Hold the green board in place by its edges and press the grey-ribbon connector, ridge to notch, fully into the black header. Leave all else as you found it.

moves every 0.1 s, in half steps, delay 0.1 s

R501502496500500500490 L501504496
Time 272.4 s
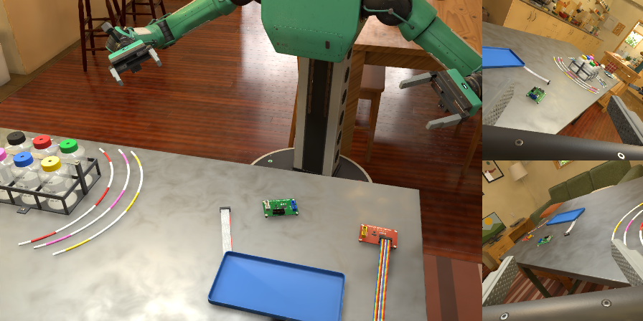C536 R426640548544507410413529460110e422664682 L593629475405507470469464588110e689668560

R510504481504500501500
R522508464509502504477 L501504498
R536512439516502508500 L501504498
R549516422524502513486e462458448
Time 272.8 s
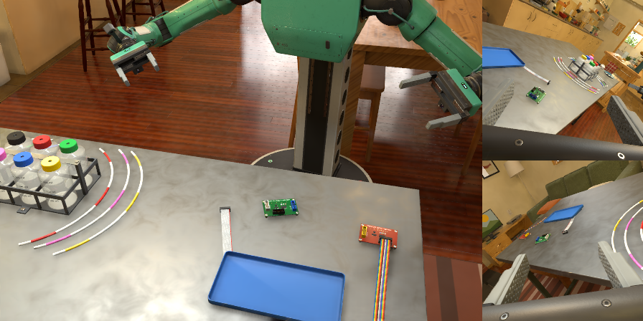C536 R430641544543511410412529462081e420661680 L593628475405507470469464588110e689668560

R554520410528504514500e470478423
R557522405530504513489e478492411
R557522407530504513500e487498398
R558524409530506513493e498504391 L501504496500500500491
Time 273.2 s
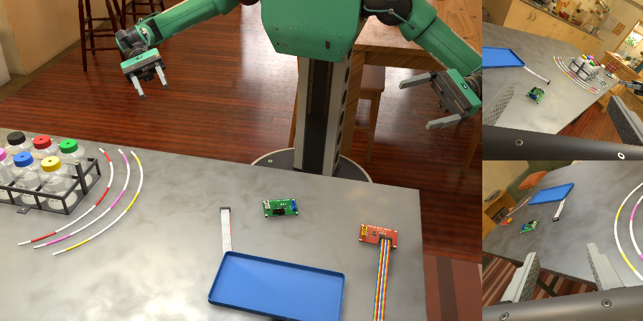C536 R441644525539533414409527470056e413655661 L593629475405507470469464588110e689668560

R558526411531506515500 L488508493499502496500
R556526412531504515497 L468516485498506490479
R556526412532504515500 L441528478494510483500
R558530411532506515500 L420540470490514476494
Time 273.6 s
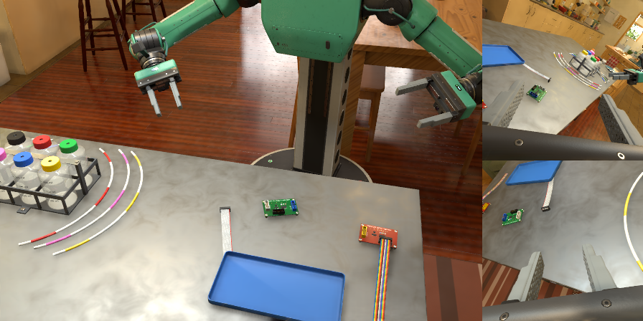C536 R452649507531555423405524478046e414657633 L588630473405512472470467590088e689666556

R557530414531506515500 L411550465489516472500e469464417
R557530416531504515500 L410558463489516472500e451482418
R555530416531504515500 L415564464489516472500e439494422
R555532416531504515500 L419570465488516470500e433502428
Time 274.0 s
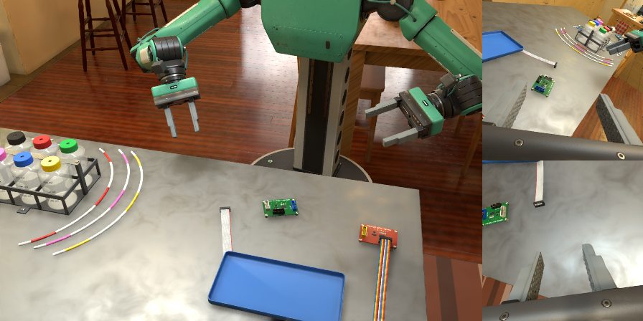C536 R464655489522574437402517487046e423652604 L568640467406529483476480595082e682660540

R556536418531504515500 L421576466489516472500
R554538419529504516500 L422580468489514474500
R552540419528504514500 L424582469490512478500
R550542421528506514500 L425582471491510480500
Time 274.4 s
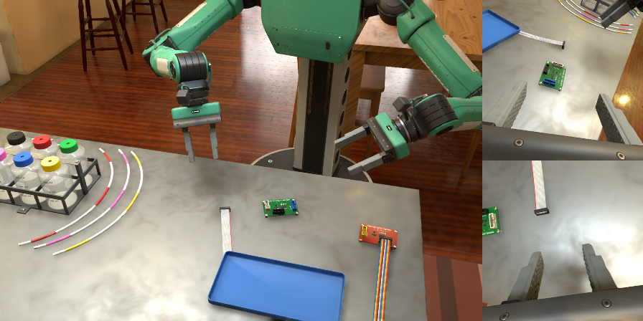C536 R476662471511588455401509492046e439644580 L550656461412546490485493599082e666663526

R548540426526504512500 L432578474494508483500
R540536436521504511500 L443570479494508485500
R529530452515502509500 L457554484495506489500
R520522464510502506500 L468538489
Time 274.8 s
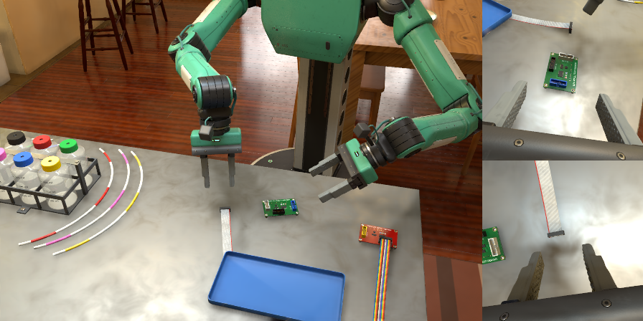C536 R485670457502596472400502497046e461633561 L536671456417556494492499600082e651666520

R511514477 L482524494499502496500
hold
L499504496
hold
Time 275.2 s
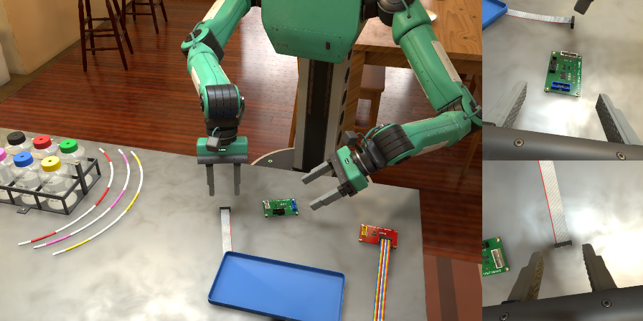C536 R487672454501597474400500497046e471630557 L533674455418558494493500600082e646667518

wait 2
L501504496
L502506493
hold
L501506496
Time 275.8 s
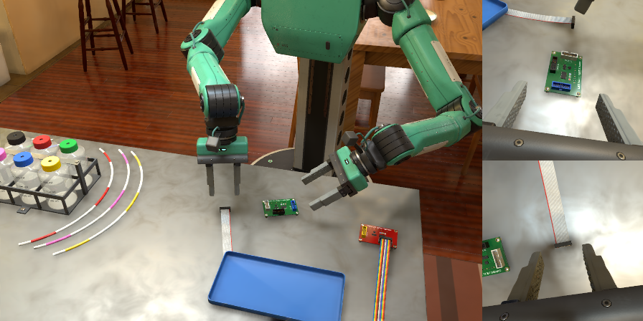C536 R487672454501597474400500497046e471630557 L533674455418558494493500600082e646667518

L501506498
hold
hold
R502514491502498500500 L491512498
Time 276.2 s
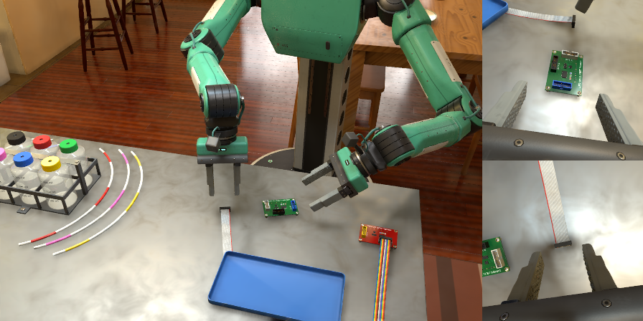C536 R487672454501597474400500497046e471630557 L533675455418558494493500600082e646667518

R500528485502494501500 L479522499
R501538481500494502500 L469532500
R501542481500496500500 L468536498
R502538483500496500500 L473534499
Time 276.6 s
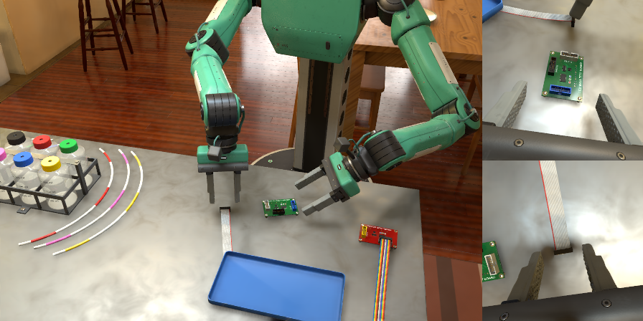C536 R487677452501597475400499494046e475630556 L528679455418558494493500600082e643668518

R502528485 L483528498
R501518489 L493516498
L497508497
hold
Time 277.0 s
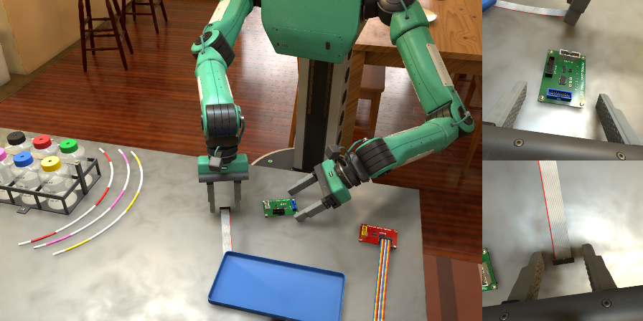C536 R487682451501597475400500493046e479630555 L525683456418557494493500600082e640670518

R500504494500500500460 L500504498500498500460
R500504494500500500460 L501504498500498500460
R500504494500500500462 L501504498500500500460
L501504496500500500460
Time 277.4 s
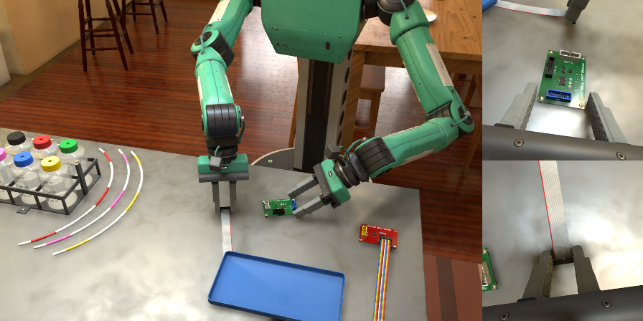C536 R487682451501597475400500492024e478631555 L525683456418558493492500600054e640670518

L501504496500500500490
L501504498500500500490
L501504498500500500490
hold
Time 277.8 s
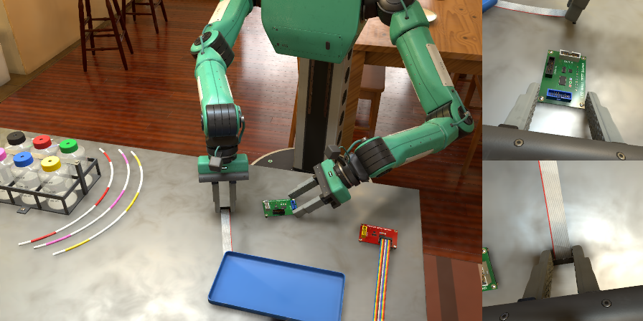C536 R487682451501597474400500492024e478631555 L525683456418558493492500600054e640670518

hold
hold
hold
R501484487496500499500
R501460481491500498500
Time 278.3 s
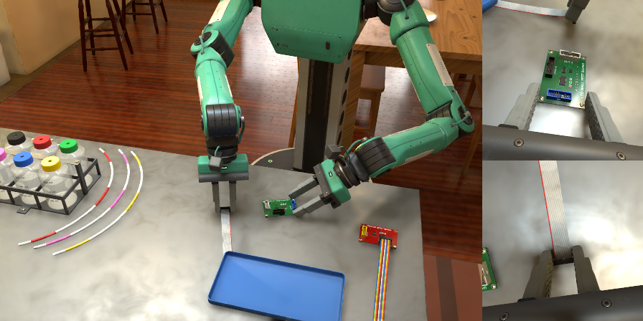C536 R487681451502597474400500492024e478631555 L525683456418558493492500600054e640670518

R501444473485500500500
R502438467481500499500
R505438455477500498500
R506442449472500497500
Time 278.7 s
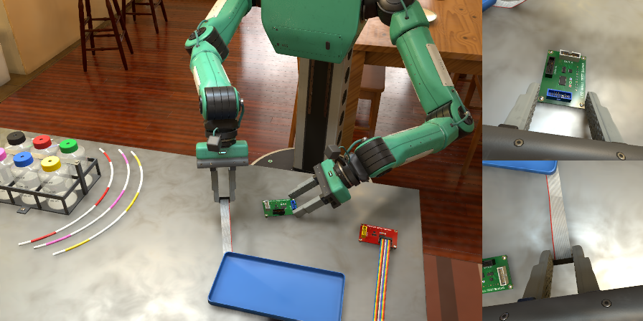C536 R487668446503593463400500493024e475628555 L525683456418558493492500600054e640670518

R505442445470500497500
R503442446473500499500
R503440454477500500500
R503434464481500499500
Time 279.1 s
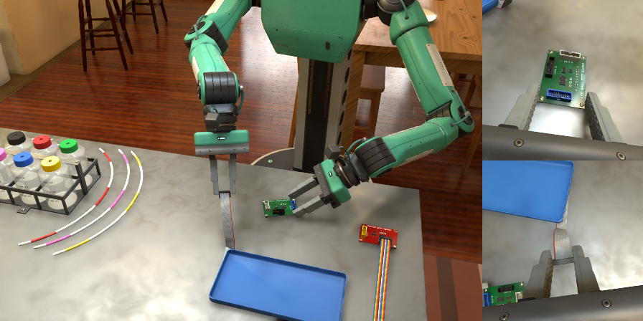C536 R488655436504584445400500493024e474623555 L525683456418558493492500600054e640670518

R503430472487500499500
R503432479492500500500
R504434483494500500500
R499440486494500500500
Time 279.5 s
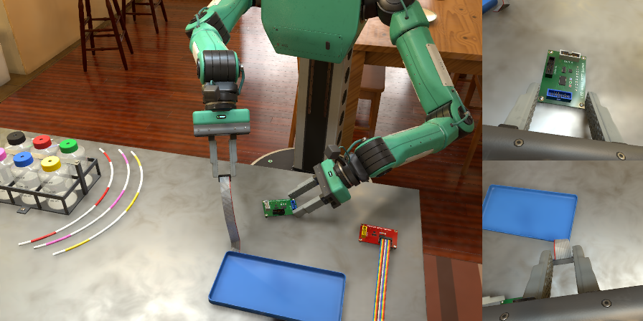C536 R489640432504578438400500492024e476616554 L525683456418558493492500600054e640670518

R500452490
R500470492
R502488491
R502498491
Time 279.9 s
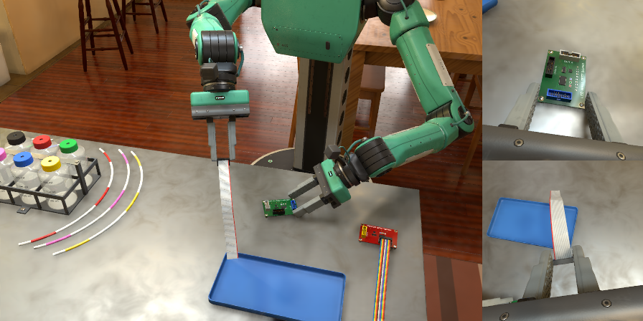C536 R488630431505577436400500492024e477610553 L525683456419558493492500600054e640670518

hold
hold
hold
hold
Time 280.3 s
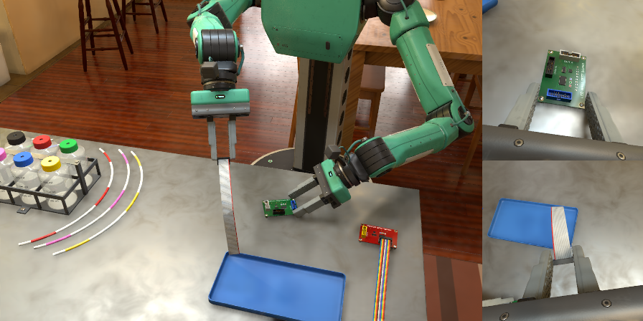C536 R489630431505577436400500492024e478610553 L525683456418558493492500600054e640670518

R500504492
R501506487
hold
hold
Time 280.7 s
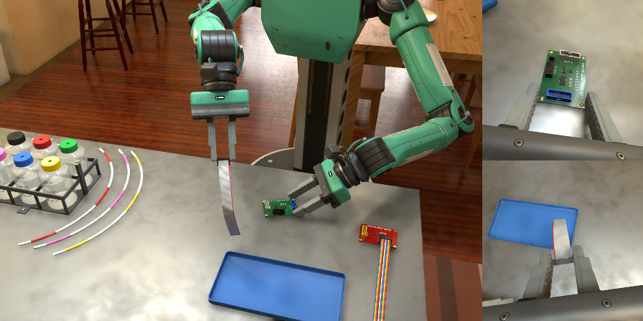C536 R489630430505577436400500492024e478610553 L525683456419558493492500600054e640670518

hold
hold
hold
hold
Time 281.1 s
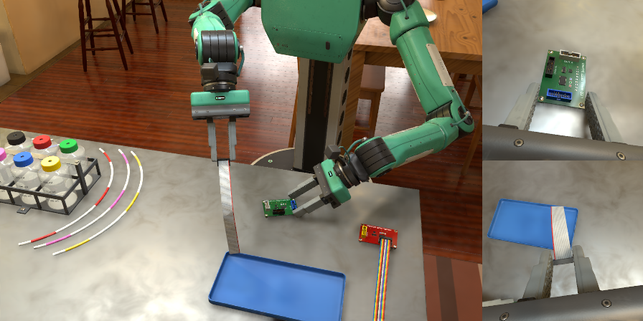C536 R489630430505577436400500492024e479609553 L525683456418558493492500600054e640670518

R525508494
R555512497e484526502
R584520500e498532500
R602528503502498500500
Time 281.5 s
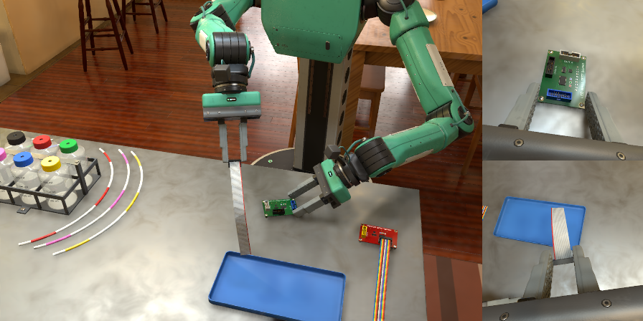C536 R496632431505577436400500493024e480611553 L525683456418557493492500600054e640670518

R605542509506498500500
R594560514508498500500
R563582521515498500500
R528602530521500501500
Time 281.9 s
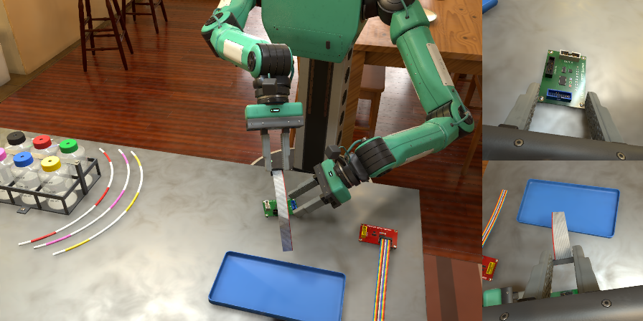C536 R517642434505580440400500491024e487617551 L525683456418557493492500600054e640670518

R508612539525500502500
R500608543525500502500
R499596537521500501500
R499582529515500500500
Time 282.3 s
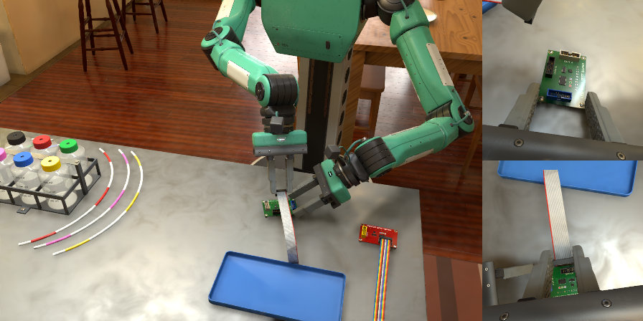C536 R518664444504589454400500491024e486627553 L525683456418558493492500600054e640670518

R500562516508500500500
R501542506504500501500
R501522498
hold
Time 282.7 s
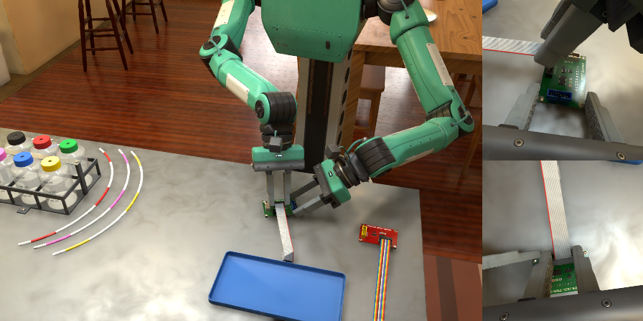C536 R518675447503591459400500491024e484633554 L525683456418558493492500600054e640670518

hold
hold
R501508496502498500500
R501510496
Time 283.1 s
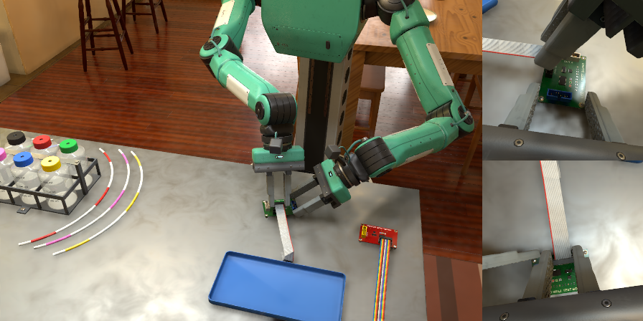C536 R518675447503591459400500491024e484634554 L525683456418558493492500600054e640670518

R501512496
R502512493
R500512494
R501510496
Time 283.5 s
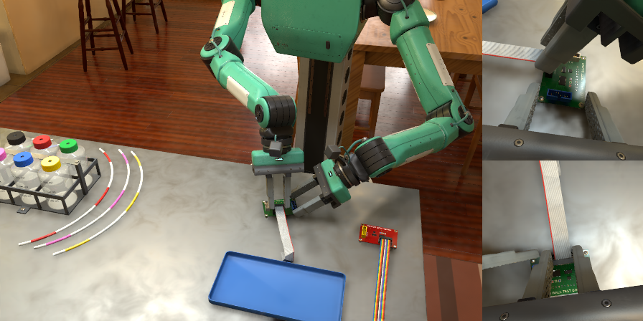C536 R518677447504591459400500491024e485634554 L525683456418558493492500600054e640670518

R501510496
R500510494
R500510494500500500500
hold
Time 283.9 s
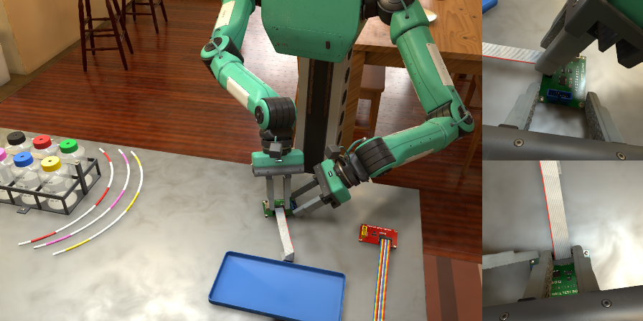C536 R518678447504591459400500491024e485635554 L525683456418558493492500600054e640670518

hold
R501510496
R501514496
R501516496
R501518496
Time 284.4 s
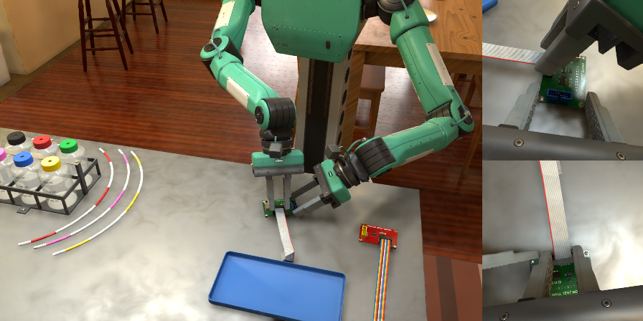C536 R518678447504591458400500491024e485635554 L525683456418557493492500600054e640670518

R501522496
R501524496
R501526496
R501528496
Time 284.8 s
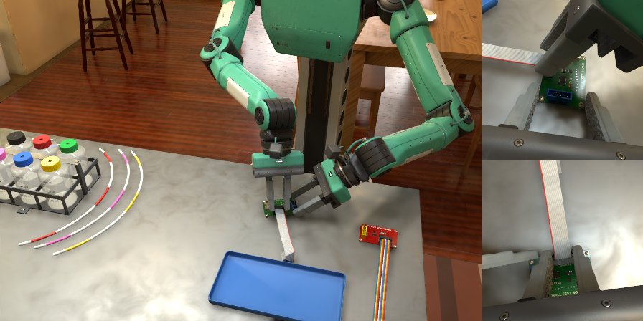C536 R518679447504591458400500490024e485635555 L525683456418557493492500600054e640670518

R501528496
R501530496
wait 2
R501520496
R501514496
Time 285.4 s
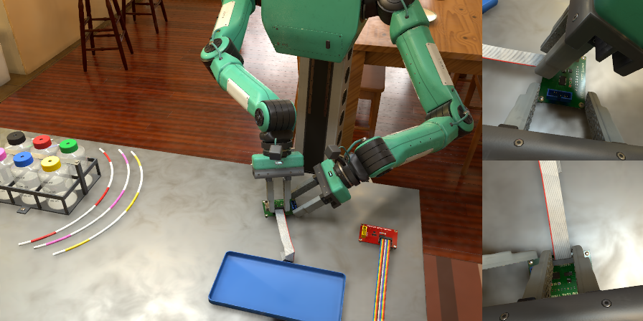C536 R518679447504591458400500490024e485636555 L525683456418557493492500600054e640670518

R501508496
R501504496
R501502496
R501500496
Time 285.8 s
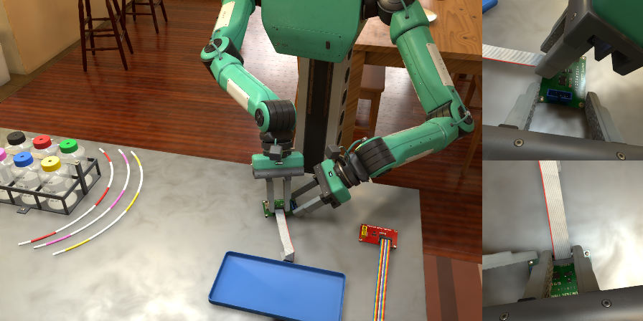C536 R518679447504591459400500491024e485636555 L525683456418557493492500600054e640670518

hold
hold
hold
hold
